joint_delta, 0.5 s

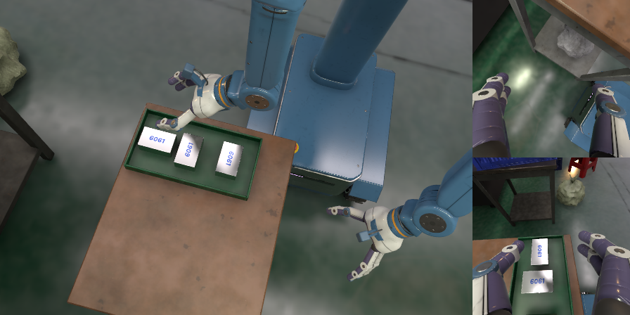R joints 115 5 114 85 52 91, 421 -422 154, -1 -76 -65, -100 1 0, 85, tips 0 -52 146, 12 50 147, -12 51 147. L joints 97 -15 76 81 -21 -32, 582 26 25, 18 -38 -91, -86 -51 4, 126, tips 0 75 145, 12 -74 147, -12 -74 147. Torso joints 621. Camera 805 -241 864, -39 -2 -92, -24 97 8

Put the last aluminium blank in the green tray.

done
